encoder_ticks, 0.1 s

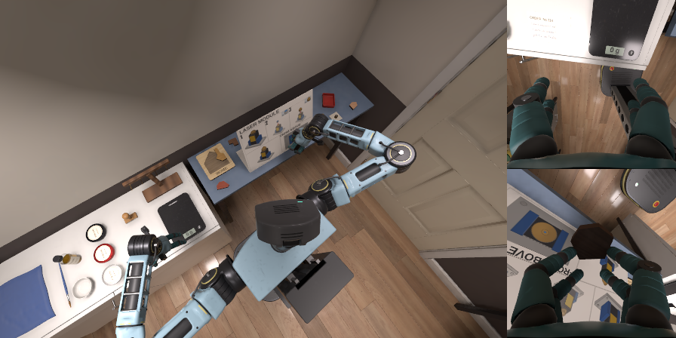R joints 45 119 -53 133 -73 58 75, 344 -384 165, 25 15 -96, -53 85 0, 41, tips 19 -28 131, 19 29 131, -19 20 130, -19 -20 130. L joints 28 113 -19 137 -68 83 -54, 309 335 213, 0 0 -100, 0 -100 0, 112, tips 19 66 131, 19 -66 131, -19 -66 131, -19 66 131. Torso joints 674. Base. Camera 56 101 1206, 28 -23 -93, -63 -77 0
2563,3406,1450,3563,1218,2703,2906,41,19,-28,131,19,29,131,-19,20,130,-19,-20,130,2371,3334,1827,3603,1271,2989,1433,112,19,66,131,19,-66,131,-19,-66,131,-19,66,131,674,0,0,2048

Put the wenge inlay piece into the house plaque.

2563,3406,1450,3563,1218,2703,2906,26,19,-22,130,19,20,129,-19,20,130,-19,-20,130,2370,3333,1828,3603,1271,2989,1433,112,19,66,131,19,-66,131,-19,-66,131,-19,66,131,674,-5,56,2048
